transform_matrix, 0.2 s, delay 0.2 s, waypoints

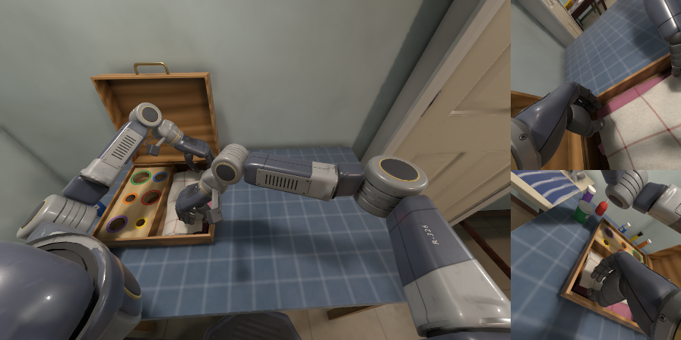R 320 243 63, 0 1 -100, -26 97 0, 21, tips 15 29 124, 21 65 125, 4 65 125, -13 65 122, -27 67 109. L 503 316 66, 0 0 -100, -38 93 0, 21, tips 15 -29 124, 21 -65 126, 4 -65 125, -12 -65 122, -28 -67 109. Base. Head 14 46. Camera 112 22 532, 67 17 -72, 25 -97 0
right matrix: -0.966 -0.259 0.003 0.320 -0.259 0.966 0.005 0.243 -0.004 0.004 -1.000 0.063; gripper: 0.021; thumb: 0.015 0.029 0.124; index: 0.021 0.065 0.125; middle: 0.004 0.065 0.125; ring: -0.013 0.065 0.122; little: -0.027 0.067 0.109
left matrix: -0.926 -0.378 -0.004 0.503 -0.378 0.926 0.001 0.316 0.004 0.003 -1.000 0.066; gripper: 0.021; thumb: 0.015 -0.029 0.124; index: 0.021 -0.065 0.126; middle: 0.004 -0.065 0.125; ring: -0.012 -0.065 0.122; little: -0.028 -0.067 0.109
base: 0.000 0.000 0.000
head: 0.248 0.800

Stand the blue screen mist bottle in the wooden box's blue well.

right matrix: -0.966 -0.259 0.002 0.323 -0.259 0.966 0.004 0.234 -0.003 0.003 -1.000 0.103; gripper: 0.031; thumb: 0.015 0.024 0.124; index: 0.021 0.070 0.125; middle: 0.004 0.070 0.125; ring: -0.013 0.071 0.122; little: -0.027 0.073 0.109
left matrix: -0.932 -0.364 -0.001 0.508 -0.364 0.932 -0.003 0.297 0.002 -0.002 -1.000 0.096; gripper: 0.031; thumb: 0.015 -0.024 0.124; index: 0.021 -0.070 0.126; middle: 0.004 -0.070 0.125; ring: -0.012 -0.071 0.122; little: -0.028 -0.072 0.109
